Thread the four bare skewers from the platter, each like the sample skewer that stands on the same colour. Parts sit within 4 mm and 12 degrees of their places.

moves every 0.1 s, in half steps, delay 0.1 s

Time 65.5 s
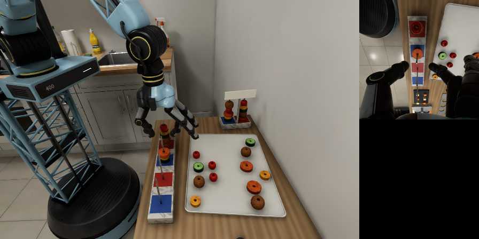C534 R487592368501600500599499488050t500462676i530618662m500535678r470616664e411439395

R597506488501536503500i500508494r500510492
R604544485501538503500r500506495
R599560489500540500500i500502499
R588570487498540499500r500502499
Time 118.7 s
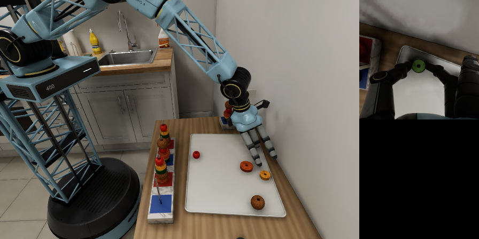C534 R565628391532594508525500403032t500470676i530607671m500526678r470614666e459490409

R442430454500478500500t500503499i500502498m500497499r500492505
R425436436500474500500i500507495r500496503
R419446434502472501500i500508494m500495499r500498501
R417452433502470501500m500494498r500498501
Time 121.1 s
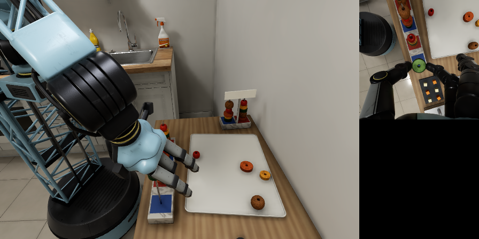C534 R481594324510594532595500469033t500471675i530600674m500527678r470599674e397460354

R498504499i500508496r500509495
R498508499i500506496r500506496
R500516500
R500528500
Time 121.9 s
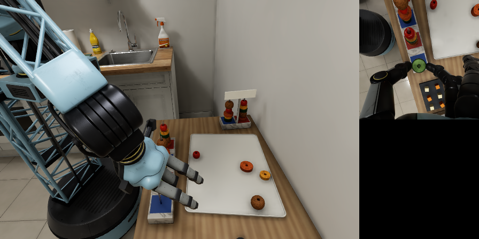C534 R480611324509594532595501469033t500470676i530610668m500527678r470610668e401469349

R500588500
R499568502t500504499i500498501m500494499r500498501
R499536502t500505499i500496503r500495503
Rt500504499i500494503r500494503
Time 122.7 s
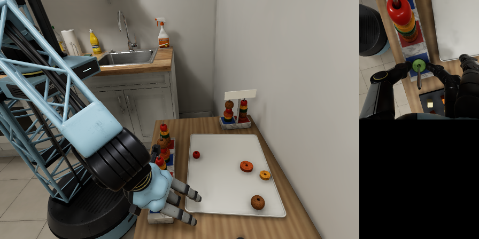C534 R480626324510594531595500469033t500470676i530604671m500527678r470605671e405478345

R499506502t500500501m500501500
Rt500499500r500499500
Rt500499500m500501500
R500502500t500498500m500501500
R500498500t500496500m500503500
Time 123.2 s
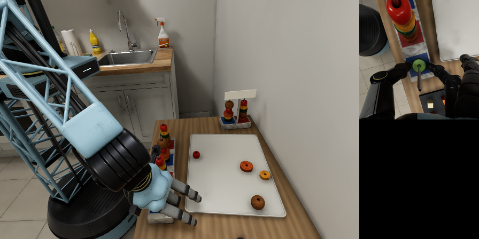C534 R480626324510595531595500469035t500470676i530605671m500528678r470604671e405479345

R500482500t500492500i500506497m500508500r500507496
R500462500t500491500i500511493m500508500r500512492
R500428500t500494500i500513492r500513491
R500404500500498500500t500498500i500512491r500511492
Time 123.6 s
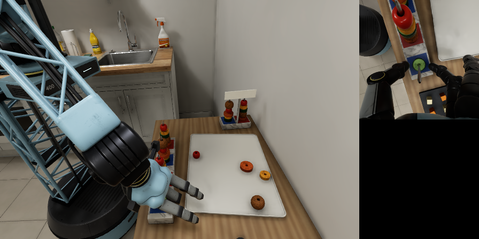C534 R480618324510595531595500469051t500462676i530615665m500536678r470614665e403473347

R506392502499492502500i500508493r500508494
R516396506496482502500i500504496r500506495
R540414512493472503500i500503497r500504497
R562434519492466502500i500503497r500503498
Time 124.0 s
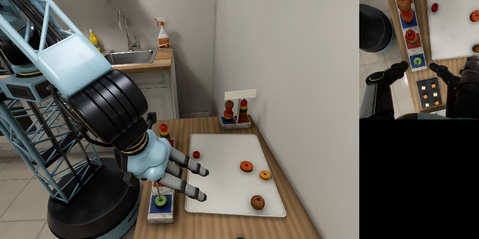C534 R484597325506596529598500481052t500461676i530619662m500537678r470623658e402462355

R577456525492462502500
R583474526490460501500i500503497
R583486526490462501500
R582494528488462499500
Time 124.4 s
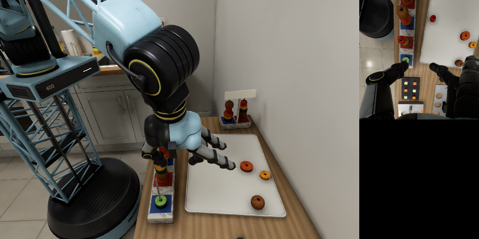C534 R501590330498597523600500509052t500461676i530616665m500537678r470625657e413465361

R580500527488462499500
R579506526489462498500i500506495
R574512525491462496500
R573514524489462495500
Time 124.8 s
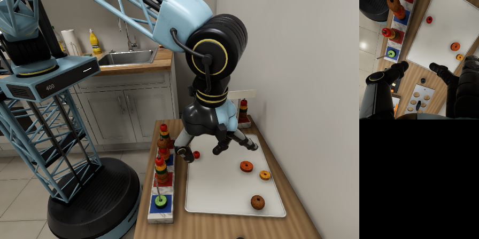C534 R517591335494599515593500537052t500461676i530617664m500537678r470625657e425473365

R573516524490462493500i500505496
R574520525490462493500i500505496e541540518
R573526524490464493500i500505496
R570528525491464492500i500504496
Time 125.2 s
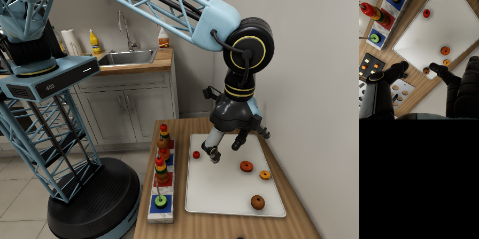C534 R533595340495600506579500561052t500461676i530622660m500537678r470625657e435482369

R568532524492462490500
R567536523492462490500
R567542523492462490500
R567546523492462490500
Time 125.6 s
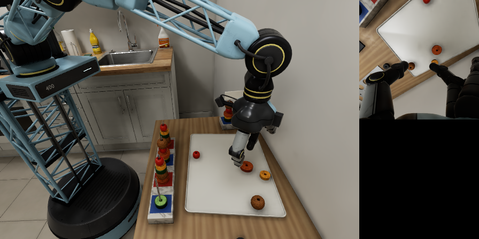C534 R547603345500600500559500581052t500461676i530624657m500537678r470625657e444493373

R563552520493462488500
R562560519495462489500
R557566519496464488500
R553570518496466488500
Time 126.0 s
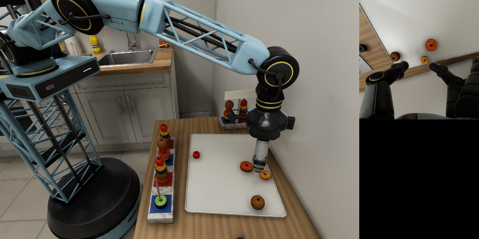C534 R561615349506600498535500594052t500461676i530624657m500537678r470625657e451507377

R538556511497474491500
R524540507497482493500
R511520502
R502508501499498497500
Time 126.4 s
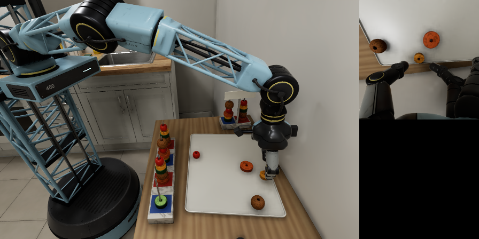C534 R567624350511599497521500598052t500461676i530624657m500537678r470625657e454516378

hold
hold
R498524499t500504500m500496500
R498546499t500507500m500493500
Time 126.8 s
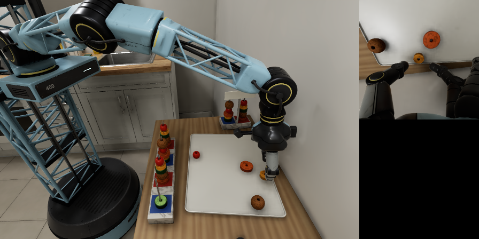C534 R566627350512599497521500598049t500463676i530624657m500535678r470625657e454517378

R500550500t500510500m500490500
R500532500t500511500m500489500
R498514499t500512500m500489500
R500508500t500503499i500499501m500496499r500499501
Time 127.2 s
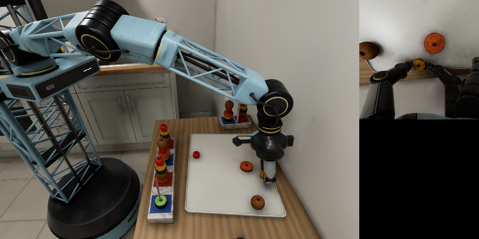C534 R567632350512599497521500598029t500472676i530624657m500525678r470625657e454522378

Rt500505498i500494505m500492497r500496504
R500506500t500505498i500493506m500491497r500491507
R497490501i500492506r500491507
R491470499503506499500t500506499i500492506r500492506
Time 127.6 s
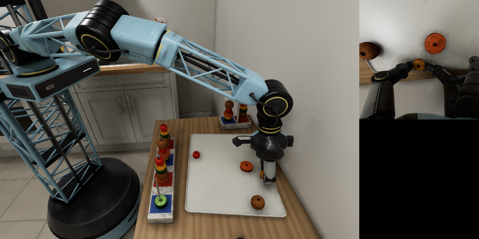C534 R566632350511599497521501598027t500473676i530618662m500523678r470617664e454521378

R471442490501516498500i500492506r500492506
R446428483500524500500t500505499i500492505m500494498r500492505
R426428477502528501500i500492505m500492498r500492505e447388467
R414438474502530501500t500506498i500492505r500492505e442392468
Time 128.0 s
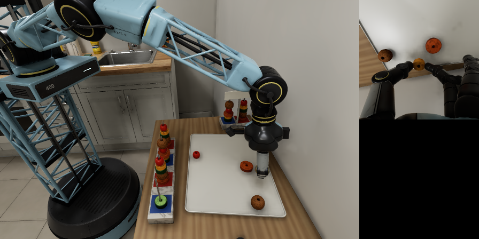C534 R557619347512599495536500593027t500473676i530608669m500524678r470607670e447501374

R406444471502534501500i500492505r500492505e441394477
R403446472502536501500i500492504e441400487
R402452471501536503500i500493503e441408495
R400456470501536503500i500494503
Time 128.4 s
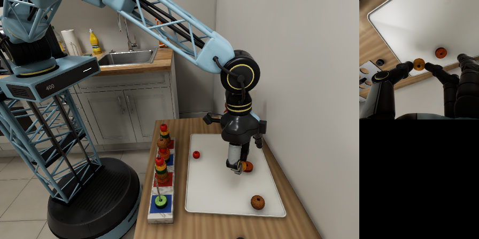C534 R536608341511599492558500581027t500474676i530598675m500524678r470600675e434479371

R399458471501536503500
R400460470502536501500
R398466469502536501500
R397468467501536503500
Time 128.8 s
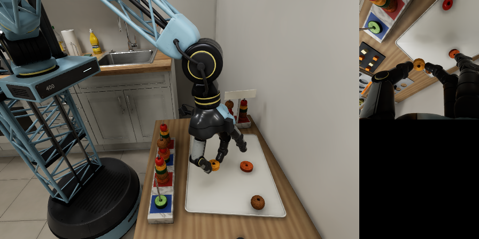C534 R515600335509599490578499563027t500474676i530595676m500524678r470599675e422462372

R397470470501534503500
R397472470501532503500
R398478469502532501500
R401484468502530501500
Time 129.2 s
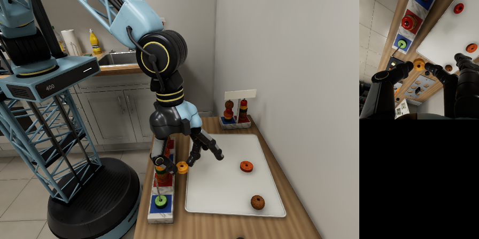C534 R493595329506599489591499542027t500474676i530595677m500524678r470599675e410450374

R423492478502522501500
R449500486501512503500
R476504493501506503500t500504499m500493498
Rt500502500i500504498m500496499r500502498
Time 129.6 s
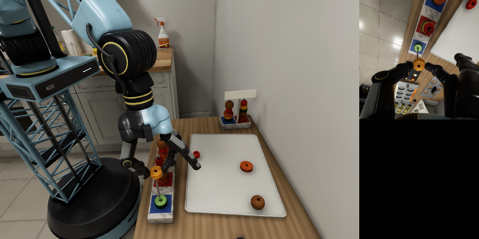C534 R481594325504599489595499531027t500474676i530595677m500524678r470599675e405446375

Ri500509495r500505497
Ri500511494r500507496
Rt500503499i500510495r500507496
R500502500
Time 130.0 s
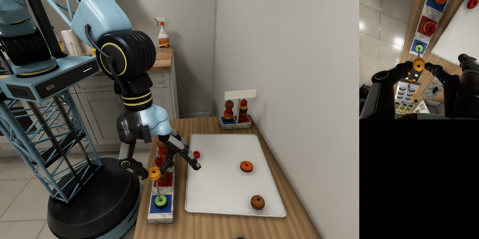C534 R481594325504599489595500531028t500473676i530607670m500524678r470606671e405446375

R501508498i500504498r500504497
R501516498
R500526500
R499544502i500501499
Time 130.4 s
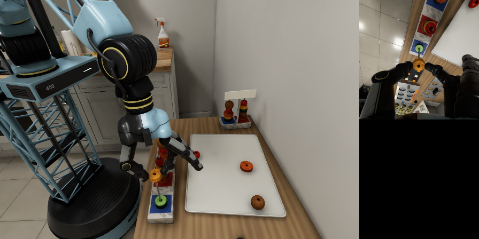C534 R481597325504599489595500531028t500473676i530609669m500524678r470609668e406448374

R499564502
R500578500
R500586500
R500576500
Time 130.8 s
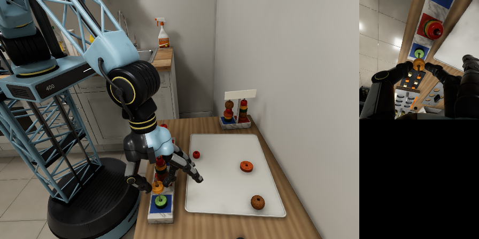C534 R481613325503599489595500531028t500473676i530610668m500524678r470609668e413456370

R498560499t500504498i500498501m500494498r500498501
R499532502t500505498i500496502r500496502
R499512502t500504499i500495503r500495503
Rt500503499m500495498
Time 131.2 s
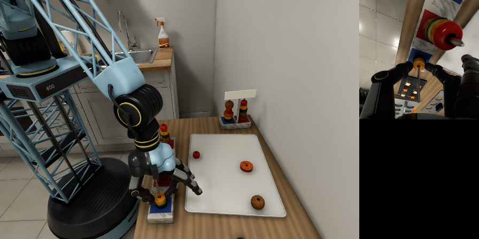C534 R481621325504599489595500531027t500473676i530606670m500524678r470606670e417461368

Ri500500501m500496499r500500501
Rt500502499i500502499m500497499r500502499
R500502500t500501500i500500499m500499500r500501499
R500506500t500499500i500499500m500499500r500499500
Rm500501500
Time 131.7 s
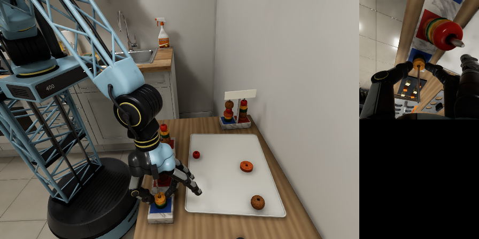C534 R481622325504599489595500531029t500473676i530605671m500524678r470606670e417462368

Rt500499500
Rt500499500m500501500
R500496500t500497500m500503500
R500484500t500494500i500505497m500507500r500505497
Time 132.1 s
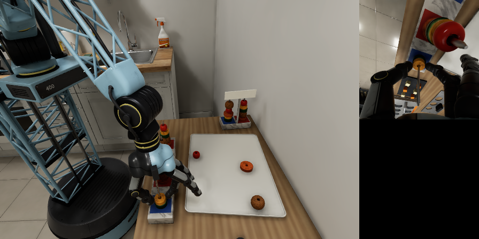C534 R481622325504599489595500531031t500471676i530606671m500526678r470605671e417462368

R500464500t500491500i500512492m500510500r500512492
R500434500t500489500i500514490m500511500r500513491
R500408500t500489500i500512491m500510500r500511492e456448516
R505392503502496501500i500508494m500507500r500508494e450444517
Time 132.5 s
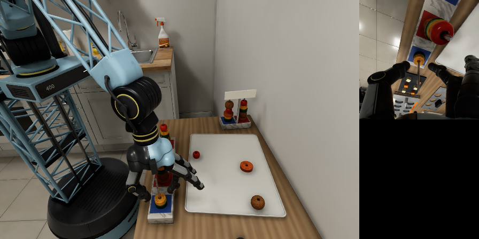C534 R481609325504599488595500531055t500460676i530619661m500538678r470618662e411454371

R513394506502494501500i500505496r500506495e456452519
R544424520503488502500
R577460536503482502500r500502498
R596500547505480503500i500501499
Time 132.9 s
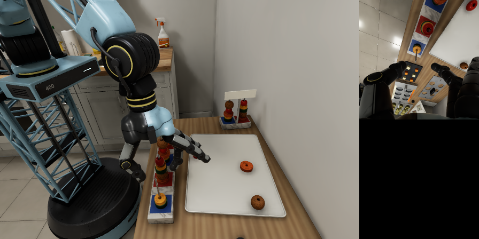C534 R487593328504599490593500537062t500456676i530623658m500541678r470624658e408448374

R599522549505478503500i500502498
R598538548503478502500
R596544547503476502500
R593548548504476501500
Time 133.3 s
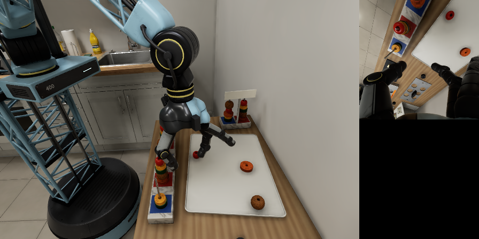C534 R508598338503600494586501552062t500456676i530623659m500542678r470624657e421460373

R590550545504476501500i500503497
R590550545502476501500
R593552545502476501500
R593554545502478501500
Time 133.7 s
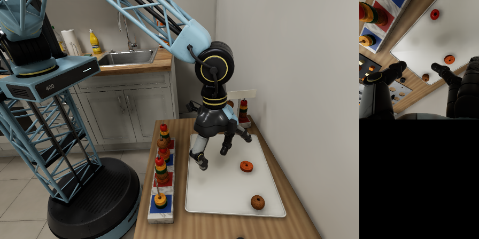C534 R527608348502600497575501566062t500456676i530623659m500542678r470624657e435477374

R589556543503478502500
R588552544502478501500
R584550544502480501500
R566536534501486498500
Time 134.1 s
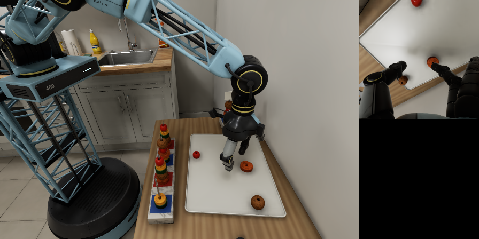C534 R546620357500600499563501578062t500456676i530622659m500542678r470624657e449498378

R543524522501492498500
R521510509
hold
hold
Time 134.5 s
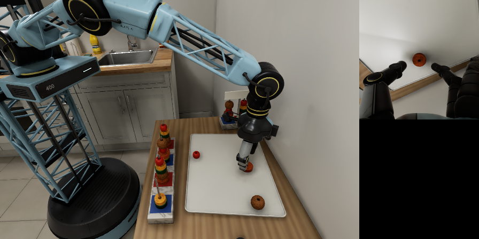C534 R554624361499600500559500581062t500456676i530622659m500542678r470624657e453505381

hold
R500498500
hold
R500510500t500503500i500502498m500497500
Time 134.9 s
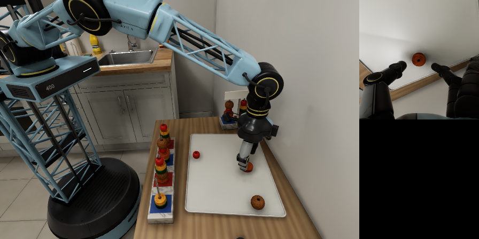C534 R555624361500600500559500581062t500456676i530622659m500542678r470624657e453505381

R500534500t500507500m500493500
R500550500t500510500m500490500
R502542501t500512500m500489500
R499524502t500512500m500489500
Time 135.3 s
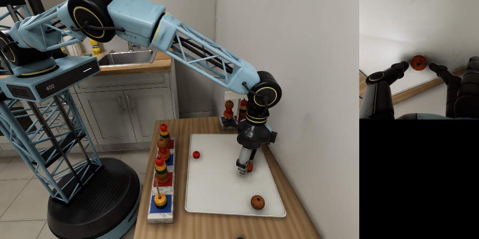C534 R555632361500600500559500581044t500465676i530621660m500532678r470624657e454511381

R499510502t500503499m500495499r500499501
Rt500504499i500499500m500492498r500496504
Rt500506498i500495504m500488496r500493506
R497496498i500493506r500492506
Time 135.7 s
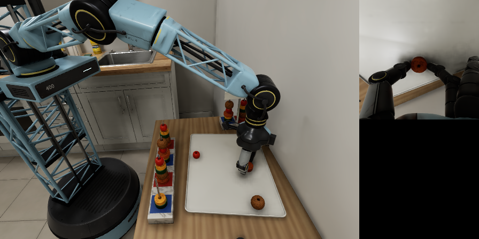C534 R555633361500600500559500581038t500468676i530617664m500529678r470621660e454511381

R495476497500504500500t500508498i500494504m500488497r500492506
R481446489500510500500i500496503r500492506
R457422478500518500500i500496503r500492505
R433418467500524500500i500494504r500492505
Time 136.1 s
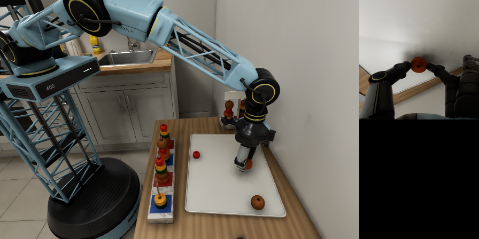C534 R548621358500600500566500575038t500468676i530610669m500529678r470609668e450500380

R419426459502528501500i500497502r500492505e440402467
R413434457502530501500r500492505e437410468
R410440455502532501500i500499500r500492505
R408444454502532501500i500499500r500492504
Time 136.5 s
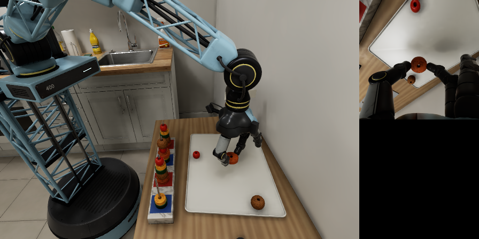C534 R530608349501600500581499558038t500468676i530606671m500529678r470600674e437479374

R407448452501532503500i500498501r500495502
R405452451501532503500i500495502r500497501
R404456453502532501500
R401460451502532501500i500495502r500499501
